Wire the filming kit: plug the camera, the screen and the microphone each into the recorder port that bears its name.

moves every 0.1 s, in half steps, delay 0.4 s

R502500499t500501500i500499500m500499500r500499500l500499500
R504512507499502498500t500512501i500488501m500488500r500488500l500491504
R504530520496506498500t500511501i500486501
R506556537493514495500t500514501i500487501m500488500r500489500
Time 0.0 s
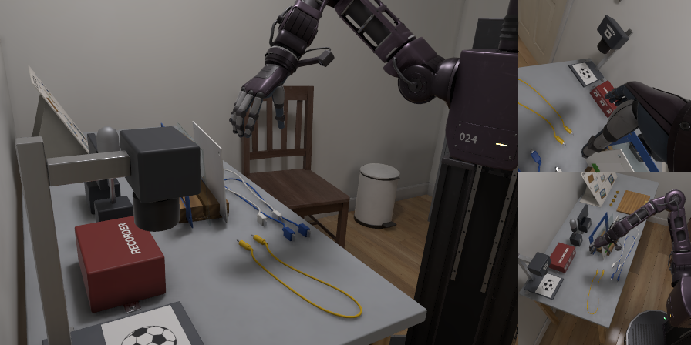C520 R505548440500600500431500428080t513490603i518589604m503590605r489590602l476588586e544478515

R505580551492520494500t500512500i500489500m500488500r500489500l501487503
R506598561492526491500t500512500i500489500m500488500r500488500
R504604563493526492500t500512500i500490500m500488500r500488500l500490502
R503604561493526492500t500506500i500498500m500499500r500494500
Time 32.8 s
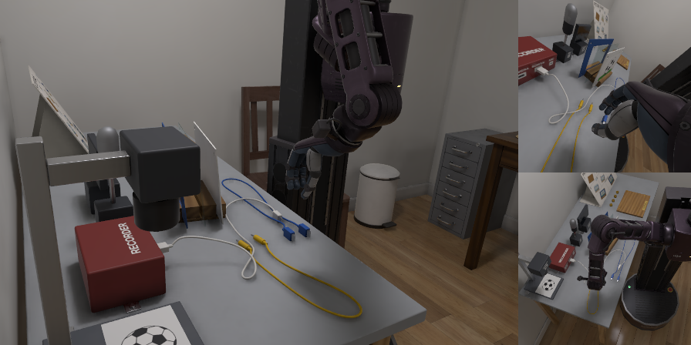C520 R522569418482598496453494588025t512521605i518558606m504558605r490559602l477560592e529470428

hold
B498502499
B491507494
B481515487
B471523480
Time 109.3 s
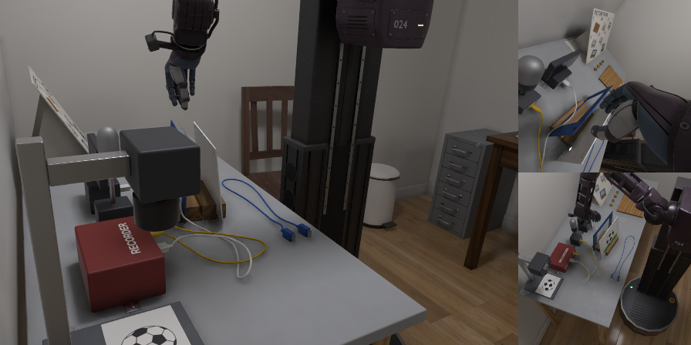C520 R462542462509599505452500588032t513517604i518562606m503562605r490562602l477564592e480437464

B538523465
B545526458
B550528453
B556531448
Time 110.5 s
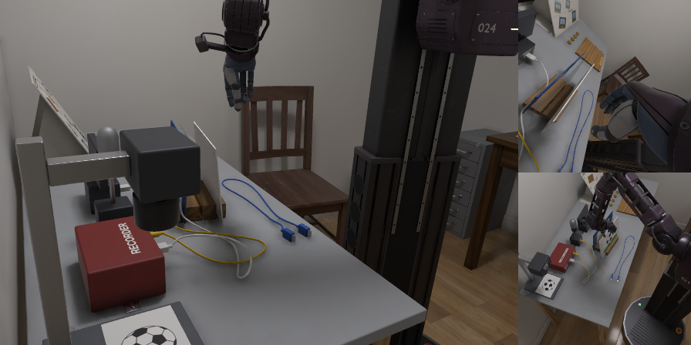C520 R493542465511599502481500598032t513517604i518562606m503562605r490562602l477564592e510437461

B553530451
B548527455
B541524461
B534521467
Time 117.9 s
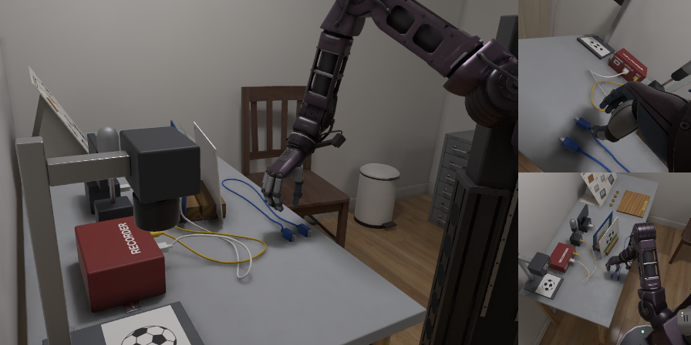C520 R520593451509599487419500442032t513517604i518562606m503562605r490562602l477564592e551487462

hold
hold
hold
R502500490
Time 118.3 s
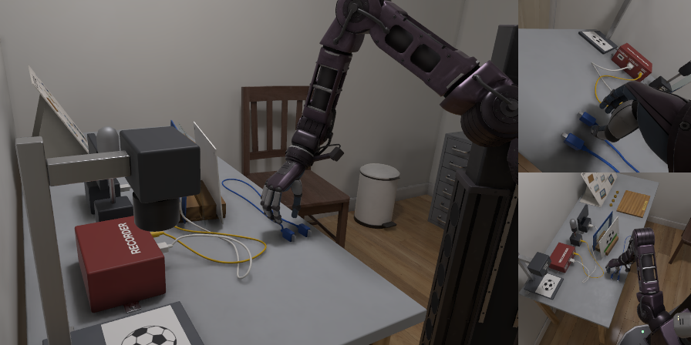C520 R520600451509599487419500442032t513517604i518562606m503562605r490562602l477564592e552494462

R504502483
R503512479
R504526480
R504532486
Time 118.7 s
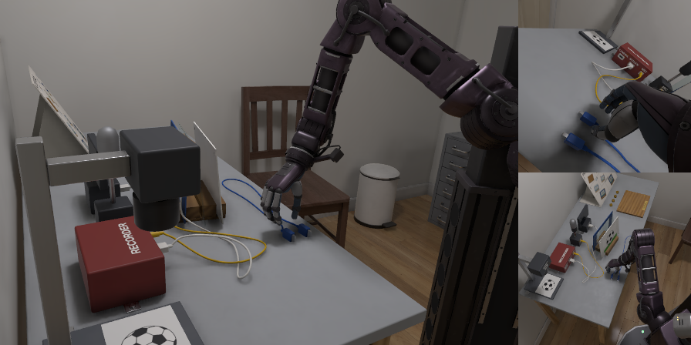C520 R520600451509599487419500442032t513517604i518562606m503562605r490562602l477564592e552494462

R502528493
R500518497
R500508497
R495498494
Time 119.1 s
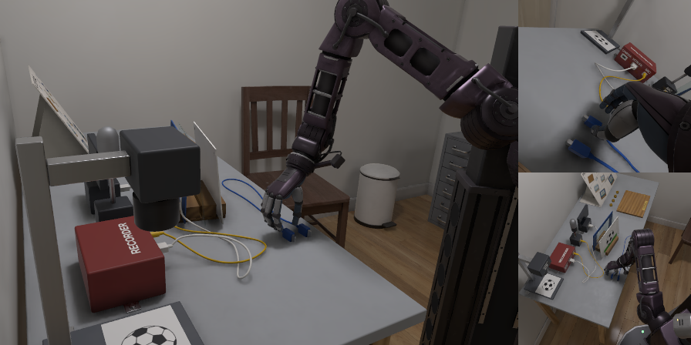C520 R520603448509599487419500442032t513517604i518562606m503562605r490562602l477564592e551496462

R489492488
R484490485
R483492483
R483496483
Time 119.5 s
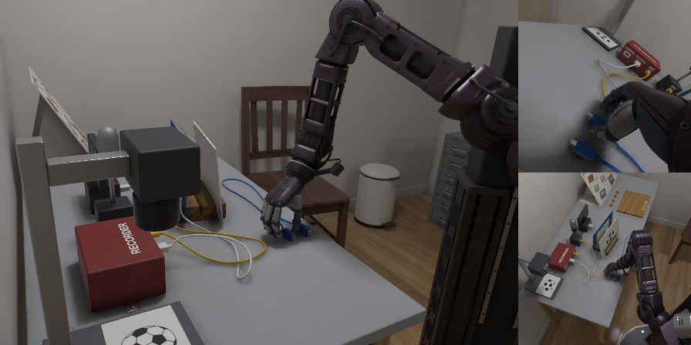C520 R520606448509599487419500442032t513517604i518562606m503562605r490562602l477564592e549499463

R484500485
R485502486
R487504488
R491504489
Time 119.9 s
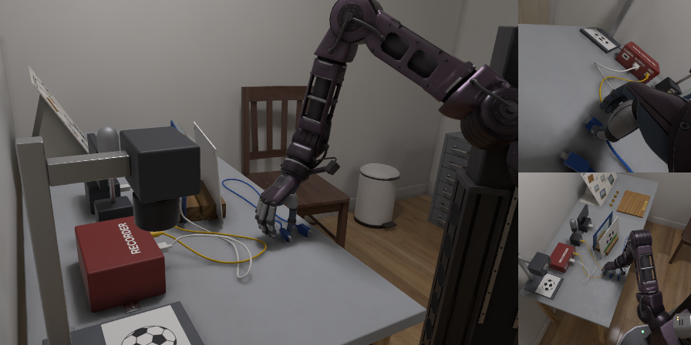C520 R517605445509599488419500442032t513517604i518562606m503562605r490562602l477564592e549498462

R492504491
hold
hold
R502496499
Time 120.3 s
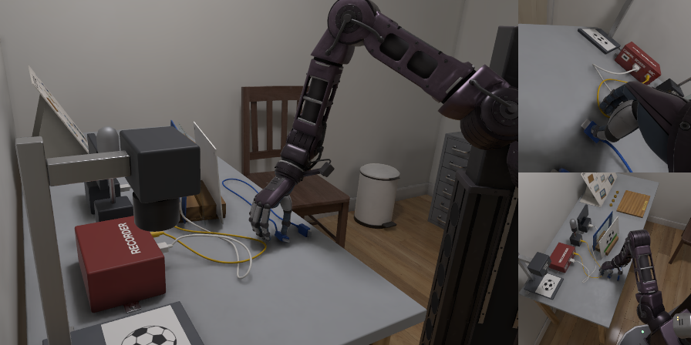C520 R514605443509599488419500442032t513517604i518562606m503562605r490562602l477564592e548499460

R503490500
R507486508
R510484515
R518486524
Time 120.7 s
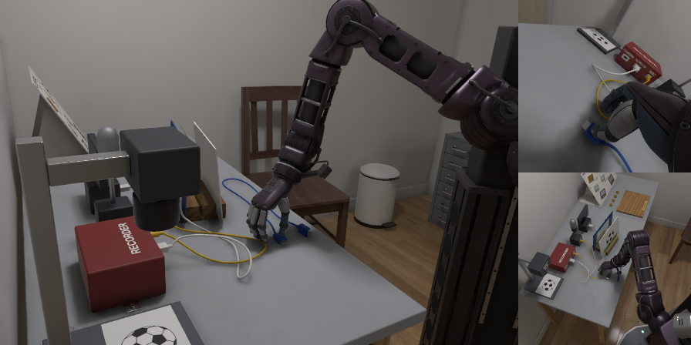C520 R513606442509599487419500442032t513517604i518562606m503562605r490562602l477564592e547500460

R522490526
R517494517
R508498506
hold
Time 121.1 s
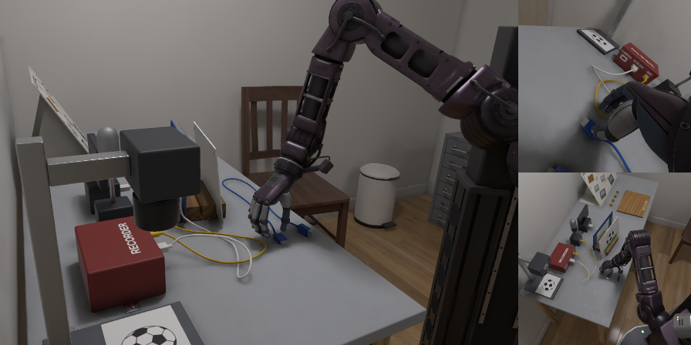C520 R514603444509599487419500442032t513517604i518562606m503562605r490562602l477564592e548498460

hold
hold
R503502495500514500500
R505506490500528500500
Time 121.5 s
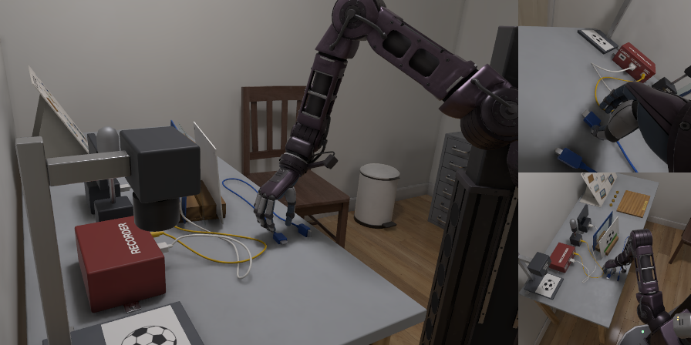C520 R516602448509599487419500442032t513517604i518562606m503562605r490562602l477564592e550497461

R505506490500532500500
R505508493500524500500e493504495
R505516496e481512485
R503526497e473522481
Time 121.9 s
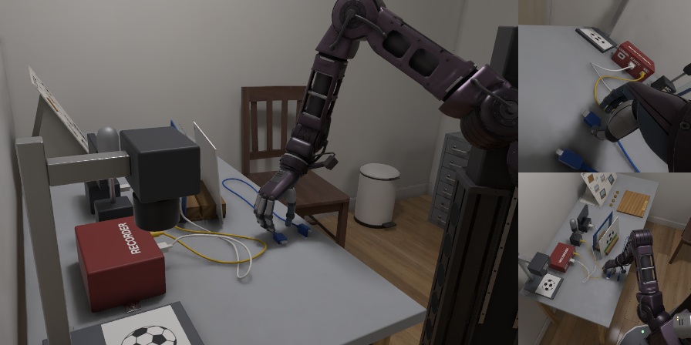C520 R516603447509599487416500446032t513517604i518562606m503562605r490562602l477564592e550497461

R502524499
R502518499
hold
hold
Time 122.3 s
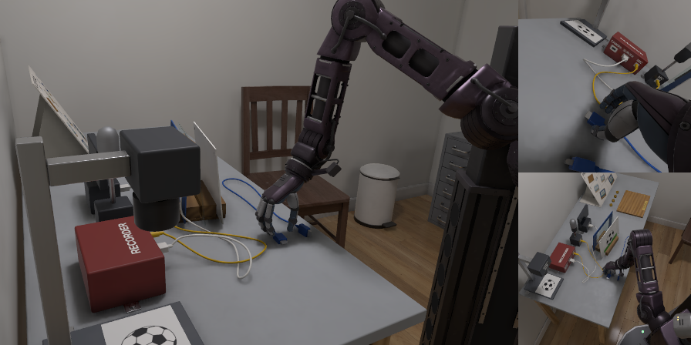C520 R517605446507599486409500458032t513517604i518562606m503562605r490562602l477564592e549497461

hold
R502500496501504502500t500505500i500494500m500495500r500496500l500495500
R502502496e491502487
R502502496500504500500i500494500m500495500r500496500l500495500e490504485
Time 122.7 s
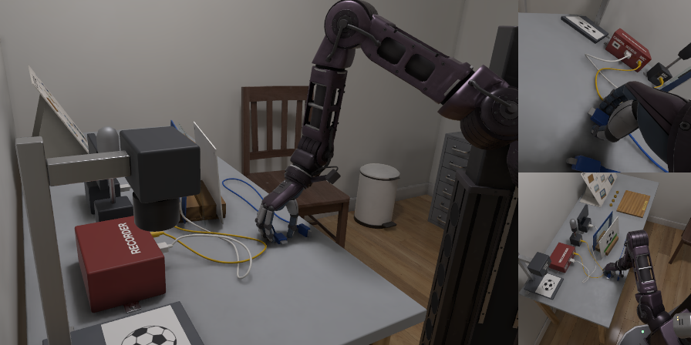C520 R517608447507599486409500458032t513517604i518562606m503562605r490562602l477564592e546501460

Rt500504500i500494500m500495500r500496500l500495500
Rt500503500i500494500m500495500r500496500l500495500
Rt500503500i500494500m500495500r499496500l500495500
Rt500499500i500499499m500495500r500496500l500495500
Rt500504499i499496499m500499500r500492500l500494500
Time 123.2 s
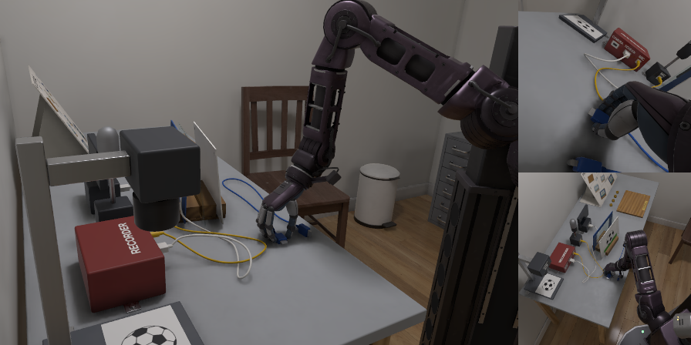C520 R517609446506599486409500460023t513522604i518556606m503558605r490558602l477559592e545501458

Rt501513496i499492497m500498499
Rt502522493i499488496m500497498
Rt502523492i500487495m500495498
hold
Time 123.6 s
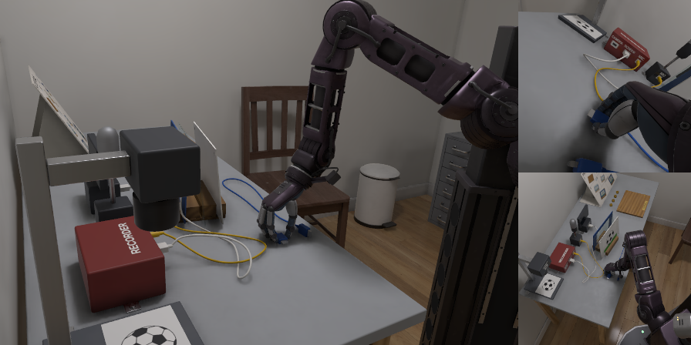C520 R517608446506599485408499460018t513522605i518553606m503553605r489554602l477553592e545501458

Ri499486495
R499488498500502497500m501494498r500499500l500499500
R492468497499506490500t503522492r500498499
R474446486501518483500
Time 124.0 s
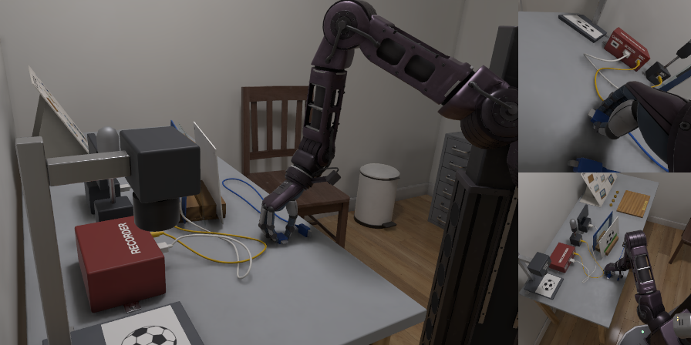C520 R517609446506599486408500460016t512524604i518552606m503554605r490547602l477549592e545501458

R452432470503534473500
R432430450506550473500
R420440437508560479500
R424456428508562485500
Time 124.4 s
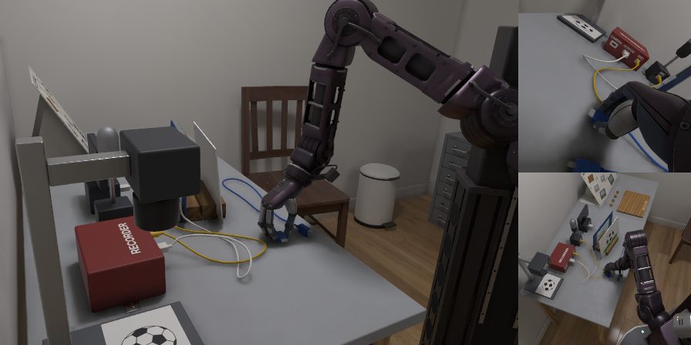C520 R516606446508599485408502461016t512525604i517553606m503554605r490547602l476548592e547499458

R434472428508560491500
R444482430509558498500
R448490431508562503500
R451496432509566508500
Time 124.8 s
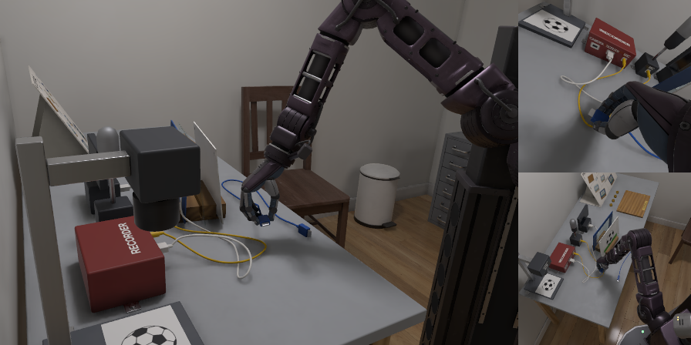C520 R505594438520597484402518489016t513525604i517553606m504553605r490547601l476548592e551489453

R454506442509568513500
R461514452510568515500
R466522464509570519500
R471526473510568520500
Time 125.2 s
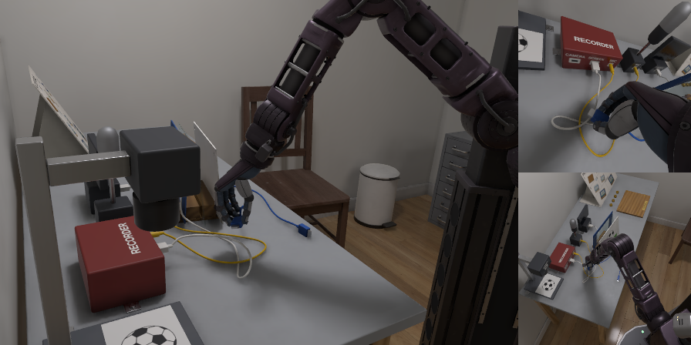C520 R493590425516597482407521530016t513525604i517553606m504553605r490547601l476548592e546487429

R479530482510556518500
R482528486509542513500e492560451
R486522493506526510500e490542480
R493516498505516506500
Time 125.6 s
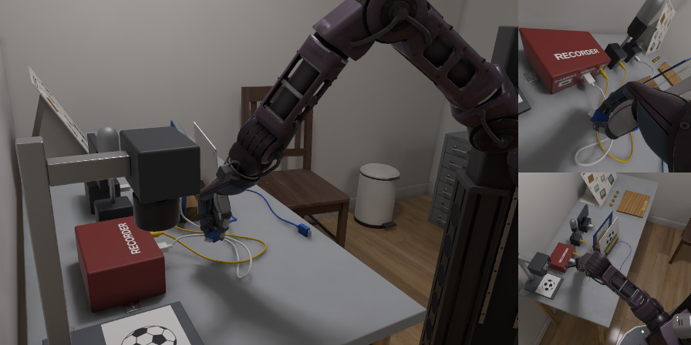C520 R484592415500599484428511569016t513525604i517553606m504553605r490547601l476548592e545495401

R498508501
R500502500501502502500
hold
hold
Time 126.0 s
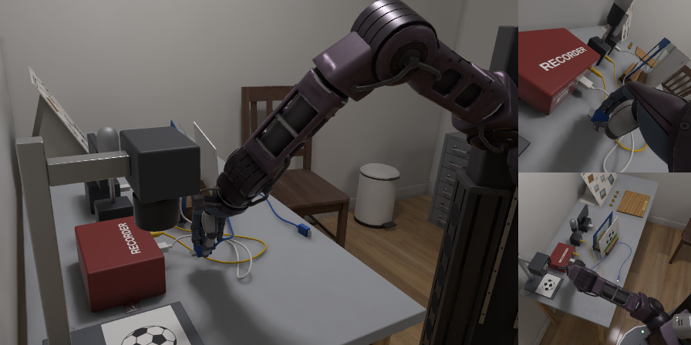C520 R479598412486599492452500588016t513525604i517553606m504553605r490547601l476548592e544506389

R503498500
hold
hold
hold
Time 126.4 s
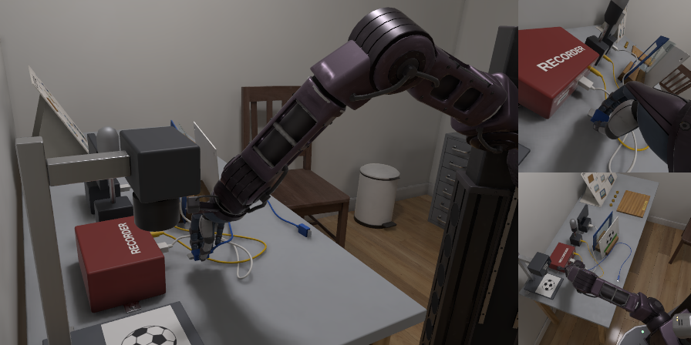C520 R478599412485599494455498589016t513525604i517553606m504553605r490547601l476548592e544508389

hold
R501498502
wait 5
R492500497499498498500
R481500490497496500500e484506522
R469502482497494500500e478510533
R465504478e477516534
R470504481e480518528
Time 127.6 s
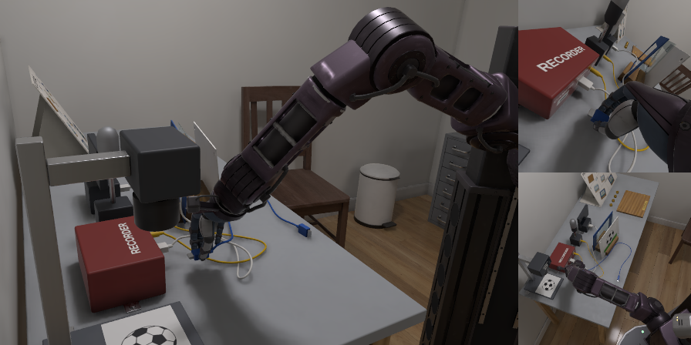C520 R478599412485599494455498589016t513525604i517553606m504553605r490547601l476548592e544508389

R478502487500502503500e485518519
R486500491
R488498492
R492498494
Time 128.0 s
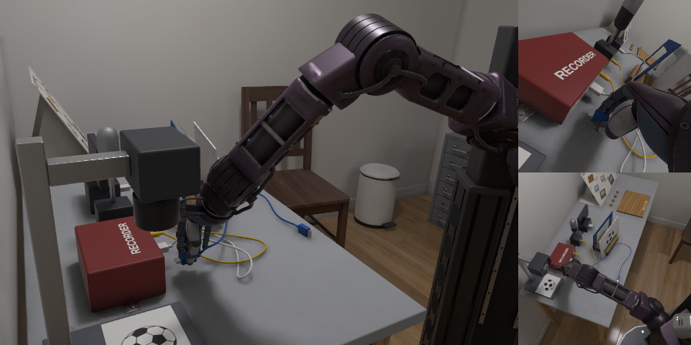C520 R472600409486599492453500588016t513525604i517553606m504553605r490547601l476548592e541510394

R493498495
R497498497
R495498497
R495498494
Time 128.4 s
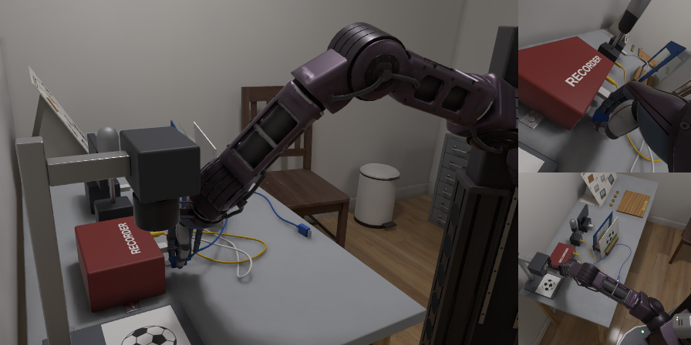C520 R469600407484599493453499588016t513525604i517553606m504553605r490547601l476548592e538513396

R495498491
R494498487
R492500485
R492500488
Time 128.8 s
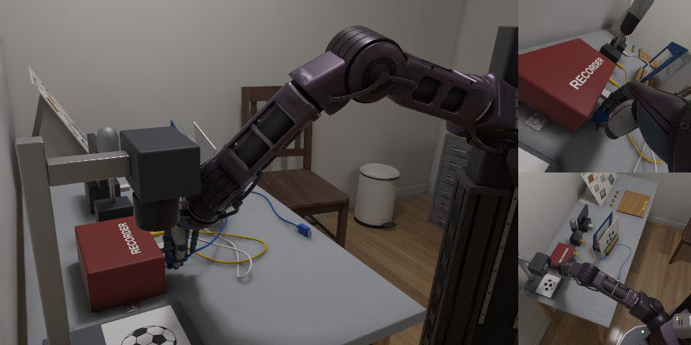C520 R468600406485599493453499588016t513525604i517553606m504553605r490547601l476548592e538513397

hold
hold
hold
R494498487
